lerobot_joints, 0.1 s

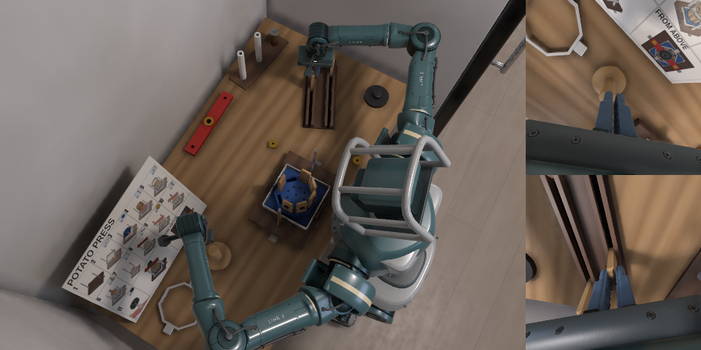R joints 120 71 -124 99 -81 84 90, 435 -409 106, 0 0 -100, 91 42 0, 8. L joints 127 53 -125 106 -70 81 75, 439 272 152, -1 1 -100, 51 -86 -1, 5. Torso joints 338. Base. Camera 97 436 1607, 19 -28 -94, -87 -50 -3
{"right_j1.pos": 120.3, "right_j2.pos": 71.3, "right_j3.pos": -123.5, "right_j4.pos": 99.3, "right_j5.pos": -81.3, "right_j6.pos": 84.0, "right_j7.pos": 89.8, "right_grip.pos": 8, "left_j1.pos": 126.9, "left_j2.pos": 52.8, "left_j3.pos": -125.5, "left_j4.pos": 105.9, "left_j5.pos": -70.2, "left_j6.pos": 80.9, "left_j7.pos": 75.1, "left_grip.pos": 4, "t1.pos": 338.1, "forward.pos": 0.0, "left.pos": 0.0, "turn_left.pos": 0.0}

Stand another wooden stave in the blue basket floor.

{"right_j1.pos": 120.4, "right_j2.pos": 71.3, "right_j3.pos": -123.5, "right_j4.pos": 99.3, "right_j5.pos": -81.2, "right_j6.pos": 84.0, "right_j7.pos": 89.8, "right_grip.pos": 5, "left_j1.pos": 126.9, "left_j2.pos": 52.8, "left_j3.pos": -125.5, "left_j4.pos": 105.9, "left_j5.pos": -70.2, "left_j6.pos": 80.9, "left_j7.pos": 75.1, "left_grip.pos": 7, "t1.pos": 338.1, "forward.pos": -0.1, "left.pos": 0.0, "turn_left.pos": 0.0}
